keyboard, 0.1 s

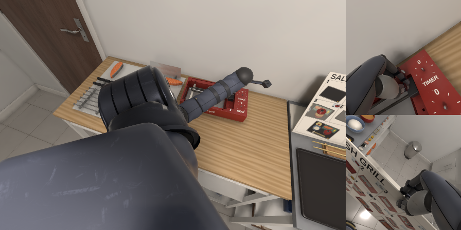R 462 310 -319, -19 98 8, 89 21 -40, 0, tips 15 39 124, 21 54 125, 4 50 126, -12 47 122, -27 50 109. L 317 612 555, 0 100 0, -30 0 -95, 0, tips 13 -43 124, 20 -52 126, 6 -44 64, -9 -41 57, -22 -41 52. Base. Head 73 56. Camera 694, 0 83 56, 100 0 0

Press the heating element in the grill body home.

L> r1 middle 0 0 1 little 0 0 2
